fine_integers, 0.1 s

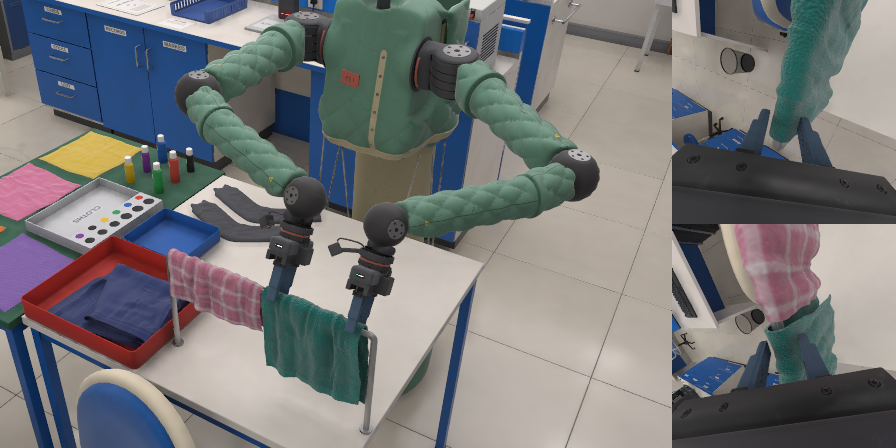R 956 223 276, 50 0 -87, -87 0 -50, 37. L 957 406 276, 50 0 -87, -87 1 -50, 37. Base. Camera 1940 863 1242, -74 -38 -56, -48 87 4
95612,22285,27590,-19278,19284,-5153,3721,95653,40573,27606,-19214,19326,-5182,3712,0,0,0

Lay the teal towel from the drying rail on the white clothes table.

95547,22332,27597,-19282,19284,-5157,3421,95674,40611,27589,-19225,19332,-5184,3412,10,0,1
